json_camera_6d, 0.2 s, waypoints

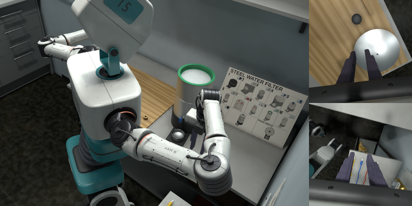R 170 177 1089, -5 75 66, 84 39 -38, 32. L -314 -210 1699, -4 75 66, -89 28 -37, 24. Base. Camera 1119, 5 -75 -66
{"right": {"position": [0.170, 0.177, 1.089], "rotation": [0.543, -0.533, 0.649, 0.838, 0.393, -0.378], "gripper": 0.032}, "left": {"position": [-0.314, -0.210, 1.699], "rotation": [0.460, 0.602, -0.653, -0.887, 0.277, -0.369], "gripper": 0.024}, "base": [0.000, 0.000, 0.000]}

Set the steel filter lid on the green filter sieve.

{"right": {"position": [0.170, 0.177, 1.089], "rotation": [0.543, -0.533, 0.649, 0.838, 0.393, -0.379], "gripper": 0.032}, "left": {"position": [-0.359, -0.199, 1.719], "rotation": [0.557, 0.576, -0.599, -0.829, 0.340, -0.444], "gripper": 0.024}, "base": [0.000, 0.000, 0.000]}
